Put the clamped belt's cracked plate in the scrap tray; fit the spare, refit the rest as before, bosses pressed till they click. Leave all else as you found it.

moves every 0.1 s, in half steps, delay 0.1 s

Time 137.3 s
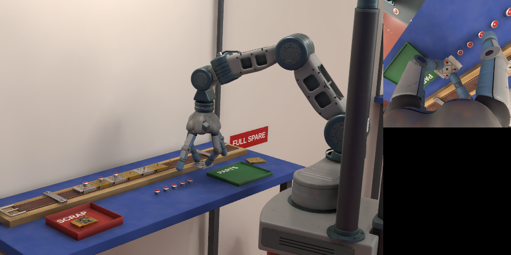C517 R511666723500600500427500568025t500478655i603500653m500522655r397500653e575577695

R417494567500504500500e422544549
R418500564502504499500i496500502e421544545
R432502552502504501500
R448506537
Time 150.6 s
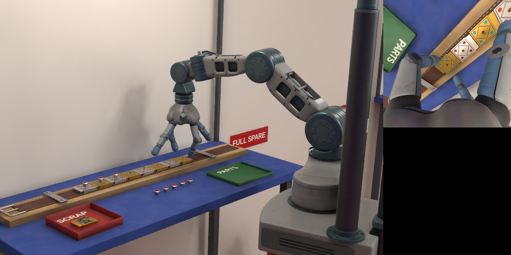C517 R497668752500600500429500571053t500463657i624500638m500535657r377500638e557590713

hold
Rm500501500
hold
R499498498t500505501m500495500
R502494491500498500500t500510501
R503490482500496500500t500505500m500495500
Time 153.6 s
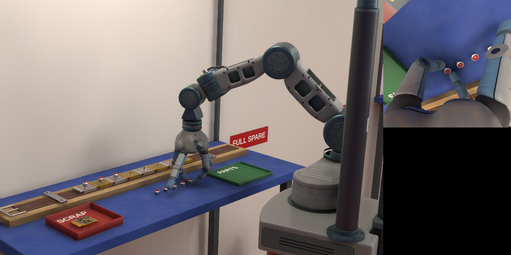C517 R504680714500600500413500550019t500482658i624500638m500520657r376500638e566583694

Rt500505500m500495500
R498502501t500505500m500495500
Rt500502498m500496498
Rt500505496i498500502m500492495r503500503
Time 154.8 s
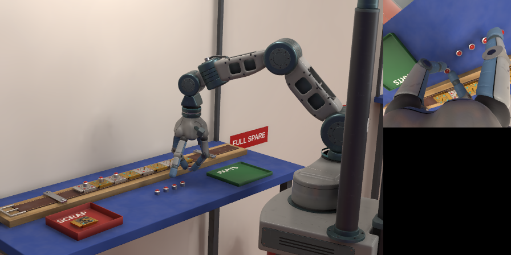C517 R503669720500600500411500545011t500486657i610500649m500516657r390500649e567580695

R484484598500490500500i496500502r504500502e475526551
R482494599500490500500i500500499r500500499e469534552
R482500592500490500500i503500498r496500498e468534550
R486502575502492499500
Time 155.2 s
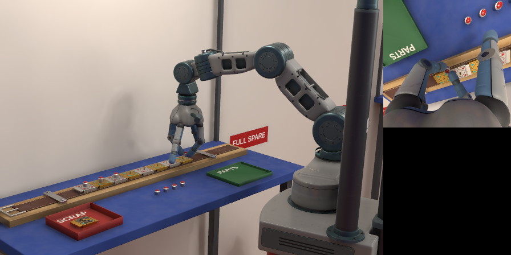C517 R499666740500600499408500538011t500486657i606500652m500516657r394500652e562585705

R490506555502494499500r500500499
R493508533r499500500
R495510520i501500499r501500501
R499510511r504500502
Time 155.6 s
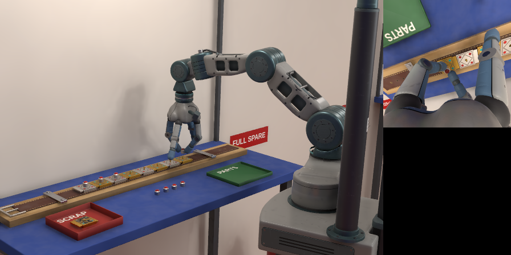C517 R497667751500600499406501535011t500486657i608500651m500516657r392500651e557589712

R499508504r501500501
hold
R499502498500498500500r501500501
Rr499500499
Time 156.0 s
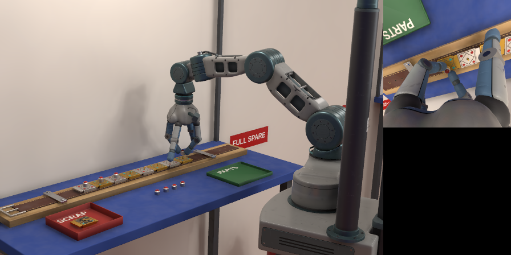C517 R497669752500600500406500535011t500486657i609500650m500516657r393500651e557590713

R500500500
hold
R500502500
hold
R499506498
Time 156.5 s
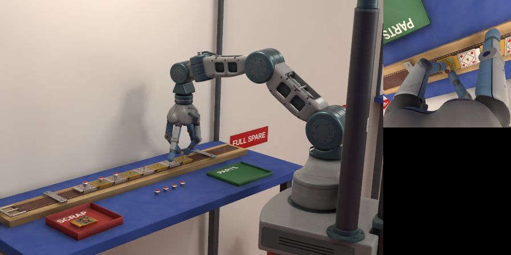C517 R497669752500600500406500534011t500486657i609500650m500516657r392500651e557590713

R499510498
R502514499
R502512499
R500506500
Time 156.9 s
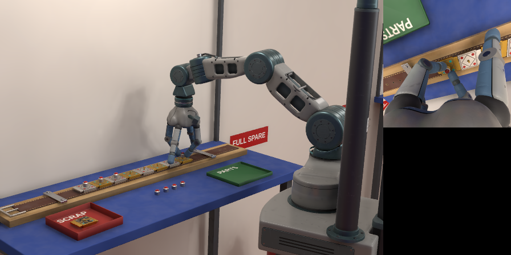C517 R497671751500600500406500534011t500486657i609500650m500516657r392500651e556591713

R500502500
hold
hold
R500500500t500503498m500494497
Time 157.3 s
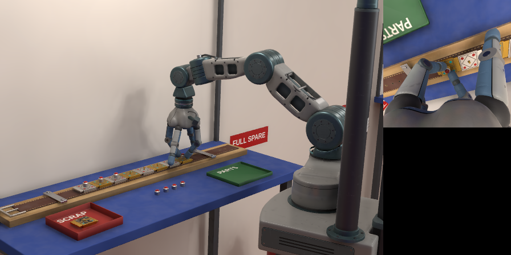C517 R497672751500600500406500534011t500486657i609500650m500516657r392500651e556591713

R500502500t500499500m500499500
Rt500498500m500502500
R500498500t500496500m500504500
R500486500t500489500i504500497m500511500r495500497
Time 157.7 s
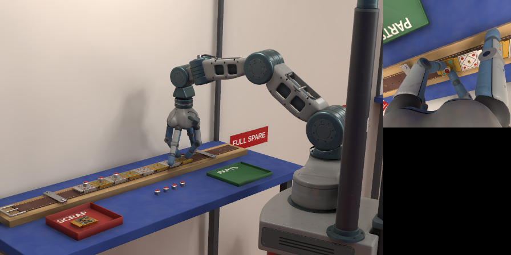C517 R497672751500600500406500534015t500484657i609500650m500517657r392500651e556591713

R499472498i507500495m500511500r490500492
R500470484500502500500i507500494m500507500r490500492
R500478463500504500500i508500493m500502500r491500492
R501488435500508500500i507500494
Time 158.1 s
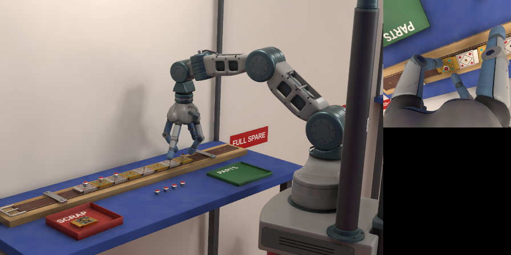C517 R497667749500600500406500535035t500473657i615500646m500527657r383500644e557589712

R501496415500510500500i506500495r494500495e523478454
R502498402500510500500i505500495e522480452
R503500398500510500500e519484449
R503504398500510500500e516478452
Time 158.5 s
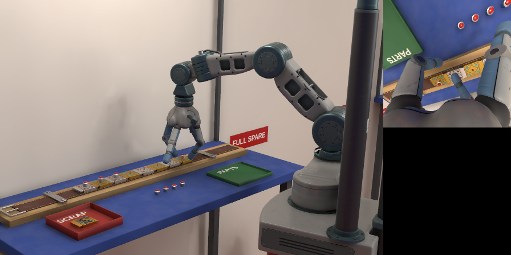C517 R497666731500600501409499542035t500473657i623500640m500527657r377500639e561584703

R501510400498510501500e513482457
R502518416498510499500e505490467
R502524439498508499500e502502477
R500528463498504501500e500508485
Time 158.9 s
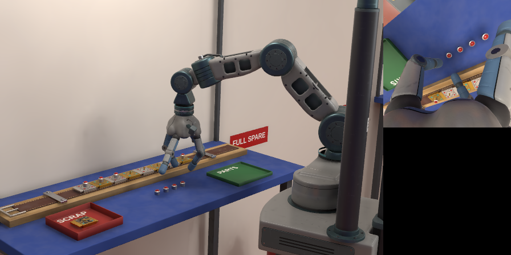C517 R498669712500600501413500549035t500473657i624500638m500527657r376500639e564581694

R501526481500502500500e494506493
R500520494500502500500
R499516498
R500510500
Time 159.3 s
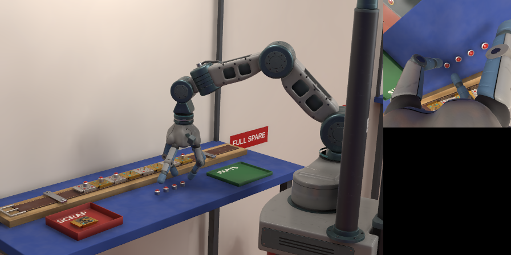C517 R498674708500600500414500550035t500473657i624500638m500527657r376500639e563582692

R500506500
hold
hold
hold
R501514502t500504500m500496500
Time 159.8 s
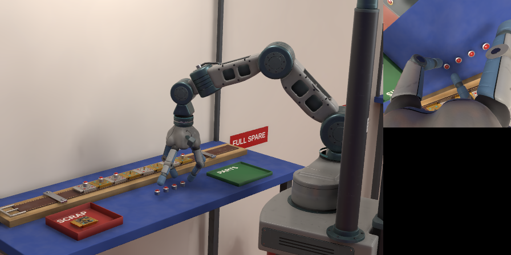C517 R498675708500600500414500550035t500473657i624500638m500527657r376500639e563582692

R501526502
R500526500t500504500m500496500
R500518500t500504500m500496500
R500510500t500504500m500496500
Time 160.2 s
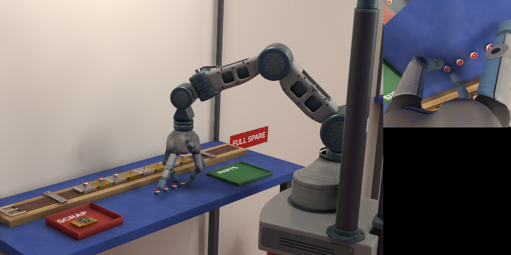C517 R498679708500600500414500550028t500477657i624500638m500523657r376500639e561584692

R500504500t500504500m500496500
Rt500504500m500496500
Rt500504500m500496500
R500502500t500504500m500496500
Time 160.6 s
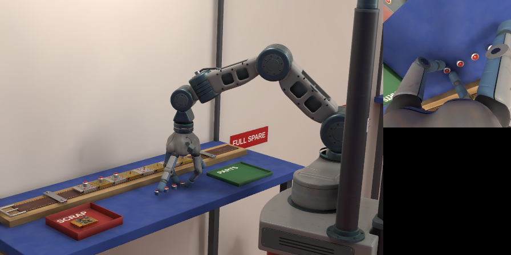C517 R498680708500600500414500550018t500482657i624500638m500519657r376500639e561584692

Rt500504500m500496500
Rt500501500m500499500
R500500500t500503498i499500501m500494497r501500501
R500492500500498500500t500506496i496500504m500490494r504500504
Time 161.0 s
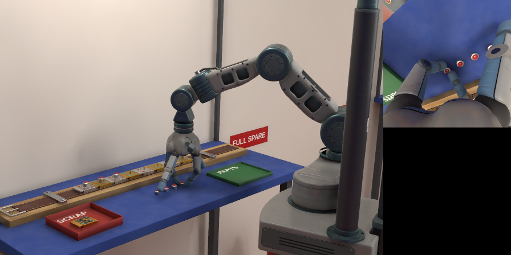C517 R498680708500600500414500550013t500485658i624500638m500517658r376500639e561584692

R501478502500496500500t500507496i493500506m500488494r507500506
R498458509500496500500i493500506r507500506
R492444523500494500500t500506498i493500505m500491496r507500506
R482446555500490500500t500503499i493500505m500495498r507500505
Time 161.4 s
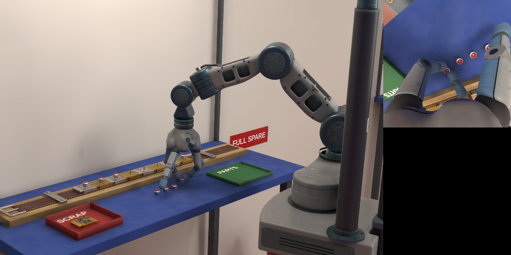C517 R498676709500600500412500548011t500485657i618500643m500515657r382500644e562582692

R474456584500488500500t500502499i494500504m500496498r504500503
R468476602499488498500t500503498i493500505m500495497e466526549
R467490605500488500500t500505498i493500504m500493497r503500502e459538555
R471500589500488500500t500505497i494500504m500492496
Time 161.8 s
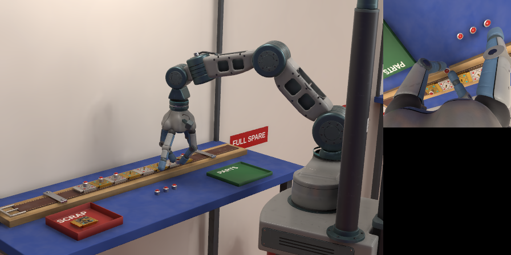C517 R493666724500600500409500541012t500485657i611500649m500516657r388500648e559584700

R478504570502492499500t500506497i495500503m500491496r503500502
R484510546502494499500t500506497i495500503m500490495r504500503
R489510528t500506497m500489494r504500503
R496510514t500504498m500493496r502500501
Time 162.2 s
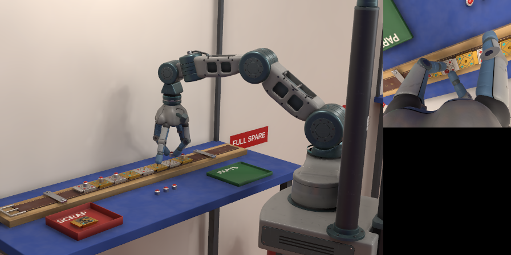C517 R488667740501600500406501535011t500485656i604500653m500516657r391500650e551590709

R497510505501500502500t500502499i500500499m500496498r497500498
Ri502500498r494500496
Ri504500497r493500495
Ri505500497
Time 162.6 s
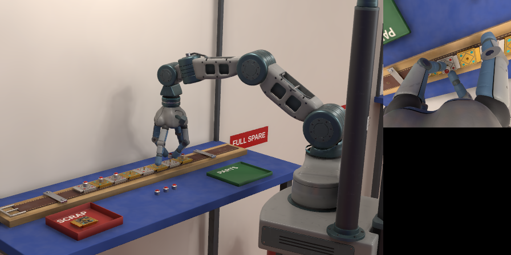C517 R487669742500600500406500535012t500485657i602500653m500516657r391500650e551591710

hold
hold
R499502498
Ri502500499r499500499
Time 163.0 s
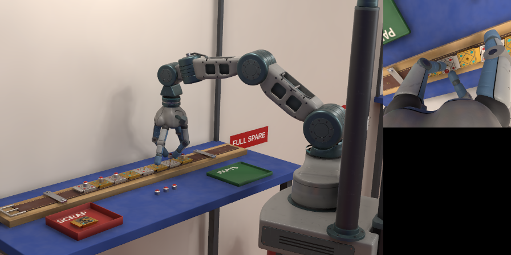C517 R487669742500600500406500535012t500485657i607500651m500516657r386500647e551591710

R499506498
R500510500
R500514500
R500512500
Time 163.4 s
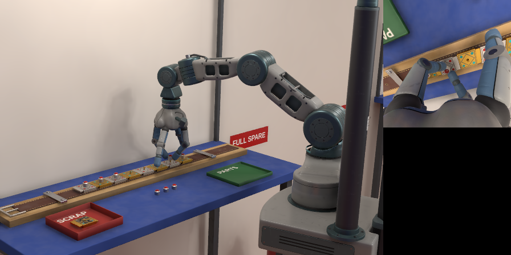C517 R487670742500600500406500535012t500485657i608500650m500516657r385500646e550591710

hold
R500502500
hold
hold
Rm500497499
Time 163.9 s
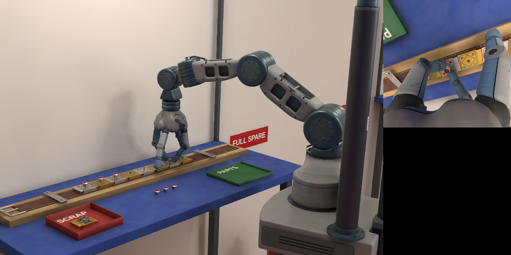C517 R487672742500600500406500535012t500485657i608500650m500516657r385500646e550592710

R500502500t500501500m500499500
Rt500499500m500501500
R500498500t500496500m500503500
R500484500t500494500m500505500
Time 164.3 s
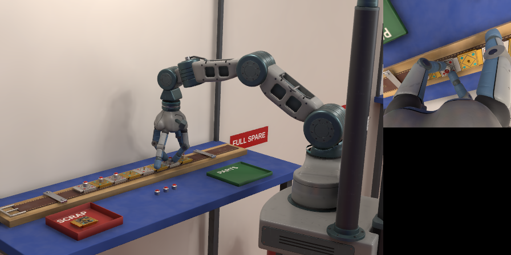C517 R487672742500600500406500535014t500484657i608500650m500517657r385500646e550592710

R501472496t500490500i508500495m500509500r496500496
R502472479500502500500i511500493r493500495
R505478457500506500500i512500491r494500495
R509488429500508500500i508500493r494500495
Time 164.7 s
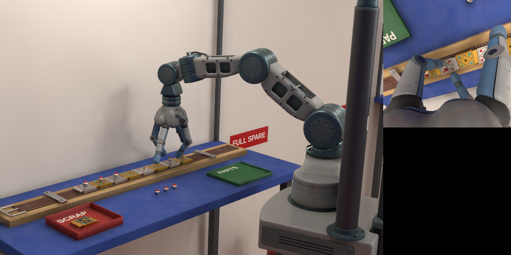C517 R487667739500600500407500536032t500474657i617500645m500525657r381500643e551590709

R511496406500510500500t500499501i505500495e524478454
R513500390500512500500i503500497e525478447
R512502389500514500500e523478448
R513512399499512498500r499500499e518486453
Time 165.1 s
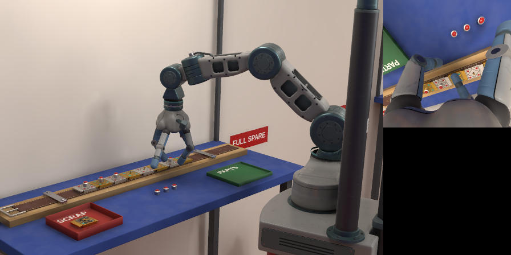C517 R490666718500600501410499543035t500473658i623500639m500526657r377500639e556585699

R511522414498510499500
R507530442498508501500
R504530470
R501526489500502500500
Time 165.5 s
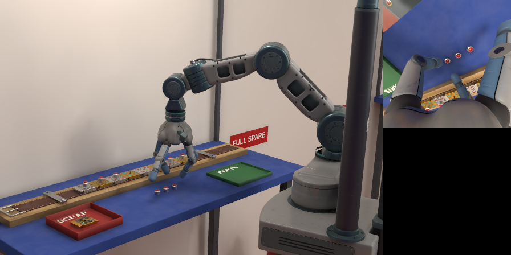C517 R492671703500600500413500550035t500473658i624500638m500526657r376500638e559582691

R501518496
R499512498
R500506500
R499504502
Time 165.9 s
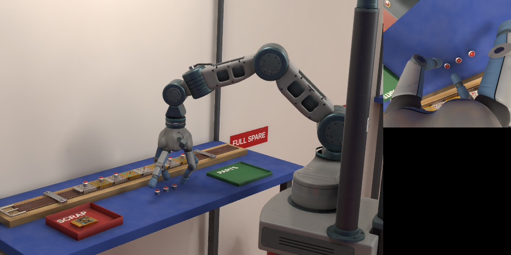C517 R492675702500600501413500550035t500473658i624500638m500526657r376500638e558583690

hold
R500500500
hold
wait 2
R500512500t500506500m500496500
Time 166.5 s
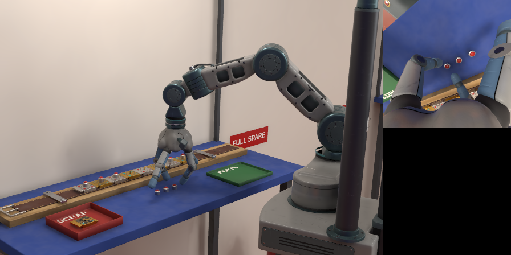C517 R492675702500600500413500550035t500473658i624500638m500526657r376500638e558584690

R502524499
R502526499t500506500m500496501
R500520500t500506499m500496500
R500510500t500506500m500495500
